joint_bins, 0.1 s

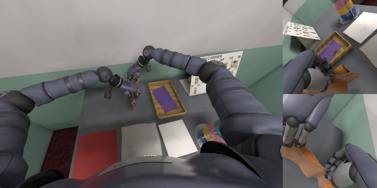R joints 78 24 -86 71 104 -60 -47, 588 -32 168, 0 -5 -100, 5 100 -5, 0, tips 16 41 123, 21 55 125, 4 55 125, -12 50 122, -28 52 109. L joints 73 34 -87 104 94 -51 -32, 449 -8 171, 2 -7 -100, 7 100 -7, 0, tips 15 -46 122, 21 -58 125, 4 -57 124, -12 -55 122, -28 -57 109. Torso joints 736. Base. Head -9 54. Camera 122 -11 658, 58 -9 -81, -15 -99 0

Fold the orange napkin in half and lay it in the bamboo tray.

130 132 125 129 133 126 123 0 128 128 128 128 128 128 128 128 128 128 128 128 128 128 128 129 123 127 128 122 130 139 0 128 128 128 128 128 128 128 128 128 128 128 128 128 128 128 128 128 128 128 128 128
